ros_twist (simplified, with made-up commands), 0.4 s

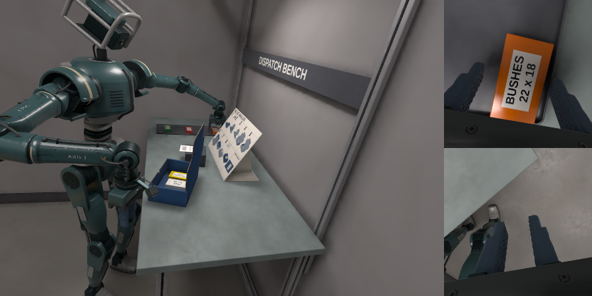R 396 -420 132, -2 -1 -100, 1 -100 1, 26. L 390 711 33, -14 31 -94, 92 40 -1, 77. Base. Camera 719 -916 648, -14 90 -41, 97 22 14

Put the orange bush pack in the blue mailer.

right_twist: {linear: {x: 0.000, y: 0.000, z: 0.000}, angular: {x: 0.00, y: 0.00, z: 0.00}}
right_gripper: {position: 0.026}
left_twist: {linear: {x: 0.000, y: 0.000, z: 0.000}, angular: {x: 0.00, y: 0.00, z: 0.01}}
left_gripper: {position: 0.063}
cmd_vel: {linear: {x: 0.000, y: 0.000}, angular: {z: 0.000}}
